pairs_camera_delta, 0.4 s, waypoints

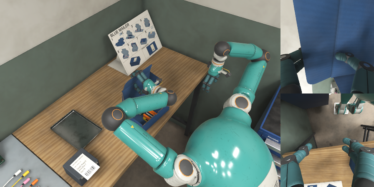R 384 -49 1267, 0 69 72, -68 53 -50, 81, tips 0 -50 146, 12 48 147, -12 48 147. L -35 -71 1201, -72 -39 58, 10 76 64, 40, tips 0 28 129, 12 -30 131, -12 -29 131. Base. Camera 1053, 0 -70 -72

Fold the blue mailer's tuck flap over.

R: position x=+0 y=+0 z=+0 grip=+1 thumb thumb_x=+0 thumb_y=+0 thumb_z=+0 index index_x=+0 index_y=+0 index_z=+0 middle middle_x=+0 middle_y=+0 middle_z=+0 | L: position x=+6 y=+12 z=+5 rotation rx=+11.6 ry=-9.4 rz=+8.7 grip=-1 thumb thumb_x=+0 thumb_y=+3 thumb_z=+2 index index_x=+0 index_y=+2 index_z=+0 middle middle_x=+0 middle_y=+2 middle_z=-1 | base forward=+0 left=+0 turn_left=+0.0
